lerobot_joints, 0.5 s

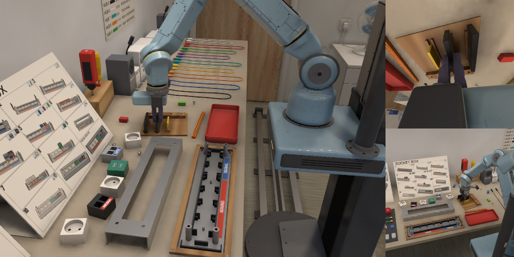R joints 6 43 27 107 -42 43 -69, 550 109 892, 1 0 -100, 99 12 1, 7. Torso joints 537. Base. Camera 332 1052 1405, 10 -86 -50, -99 -12 1
{"j1.pos": 6.4, "j2.pos": 43.1, "j3.pos": 26.9, "j4.pos": 106.7, "j5.pos": -42.5, "j6.pos": 43.3, "j7.pos": -68.8, "grip.pos": 9, "t1.pos": 536.5, "forward.pos": 0.0, "left.pos": 0.0, "turn_left.pos": 0.0}

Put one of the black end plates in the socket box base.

{"j1.pos": 9.1, "j2.pos": 39.2, "j3.pos": 31.5, "j4.pos": 107.2, "j5.pos": -42.9, "j6.pos": 48.5, "j7.pos": -73.1, "grip.pos": 0, "t1.pos": 536.8, "forward.pos": 0.0, "left.pos": -0.2, "turn_left.pos": 0.0}
